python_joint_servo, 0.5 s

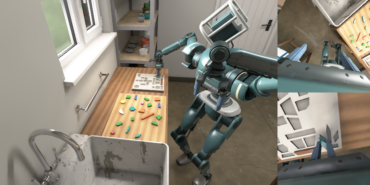R joints 83 133 -113 103 -92 61 5, 68 -617 67, -1 0 -100, -57 -82 1, 18. L joints 149 47 -119 101 -50 101 -132, 381 239 451, 0 0 -100, 0 -100 0, 110. Torso joints 400. Base. Camera 867 614 887, -35 -74 -58, -90 44 -3
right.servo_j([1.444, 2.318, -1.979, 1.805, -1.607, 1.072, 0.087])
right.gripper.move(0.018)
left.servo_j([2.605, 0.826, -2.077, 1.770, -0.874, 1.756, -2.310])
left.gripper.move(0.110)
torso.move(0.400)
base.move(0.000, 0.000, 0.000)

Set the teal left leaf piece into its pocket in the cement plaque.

right.servo_j([1.447, 2.304, -1.997, 1.794, -1.611, 1.061, 0.101])
right.gripper.move(0.000)
